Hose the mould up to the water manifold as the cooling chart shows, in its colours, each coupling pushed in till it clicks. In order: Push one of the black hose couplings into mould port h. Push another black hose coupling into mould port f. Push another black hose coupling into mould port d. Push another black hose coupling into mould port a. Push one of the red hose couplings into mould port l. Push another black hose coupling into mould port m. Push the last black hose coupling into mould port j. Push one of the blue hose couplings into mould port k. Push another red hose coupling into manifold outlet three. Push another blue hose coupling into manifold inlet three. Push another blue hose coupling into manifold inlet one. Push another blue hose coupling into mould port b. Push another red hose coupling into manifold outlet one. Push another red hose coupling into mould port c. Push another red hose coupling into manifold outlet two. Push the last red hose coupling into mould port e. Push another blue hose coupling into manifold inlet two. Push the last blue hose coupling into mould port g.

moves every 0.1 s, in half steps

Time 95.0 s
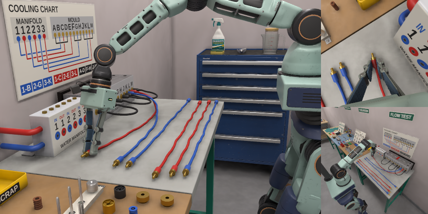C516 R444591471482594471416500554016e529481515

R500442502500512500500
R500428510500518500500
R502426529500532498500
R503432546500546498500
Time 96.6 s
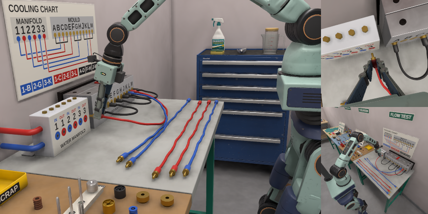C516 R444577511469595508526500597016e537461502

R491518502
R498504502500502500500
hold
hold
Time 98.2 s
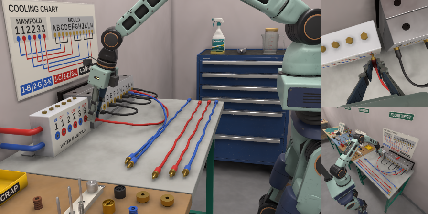C516 R439579513468594510529500596016e534466502

R476496507502502502500
R472496509
R472496509501500506500
R472496509
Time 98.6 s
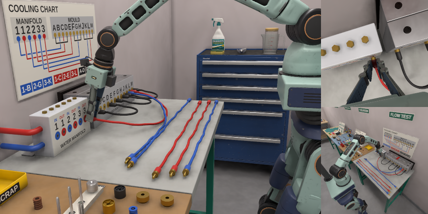C516 R436579513468594510529500596016e533469502

R480496506
R489496504501500504500
R496498501
R500500500
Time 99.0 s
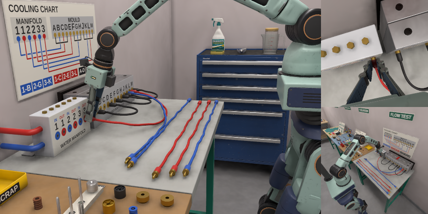C516 R436579513468594509529500596016e533468502

R504500499
R504500499
R504500499
R504500499500500498500
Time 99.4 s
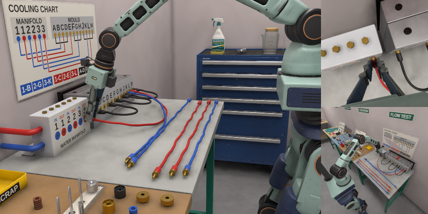C516 R436579513467594510529500596016e533467502

hold
hold
R504500499500502500510
R504500499500502500507
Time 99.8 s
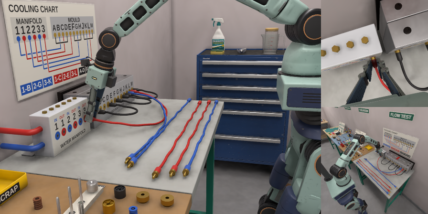C516 R437579513467594510529500596023e533467502

R502500498
hold
R502500500
R504486499500496498500
R505472497500494500500
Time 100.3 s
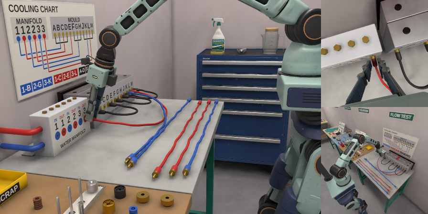C516 R437578513467594510528500596023e534466502

R513456488500486500500
R523450478500478500500
R533462460500466500500
R540484443498456498500
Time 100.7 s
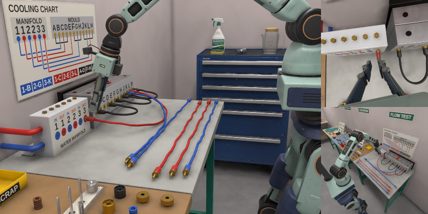C516 R443568506465594503507499600023e540457504

R545496432498450498500
R545500430498448500500
R547500428500448500500
R547500430500448498500
